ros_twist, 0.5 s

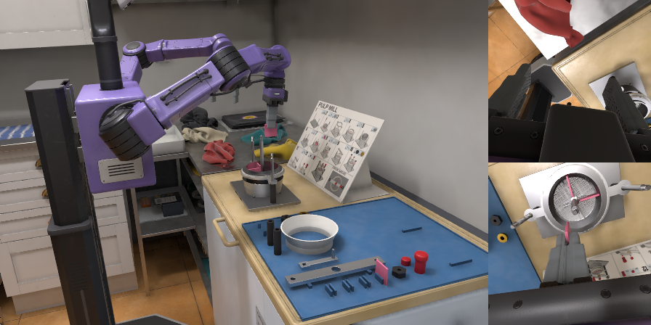R 534 33 254, -11 1 -99, 13 99 -1, 3. L 470 381 292, 0 0 -100, 71 -70 0, 94. Base. Camera 64 -1195 567, 27 91 -32, 95 -30 -5

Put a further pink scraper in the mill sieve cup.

right_twist: {linear: {x: 0.001, y: 0.014, z: -0.141}, angular: {x: 0.00, y: 0.00, z: 0.15}}
right_gripper: {position: 0.000}
left_twist: {linear: {x: 0.000, y: 0.000, z: 0.000}, angular: {x: 0.00, y: 0.00, z: 0.00}}
left_gripper: {position: 0.094}
cmd_vel: {linear: {x: 0.000, y: 0.000}, angular: {z: 0.000}}
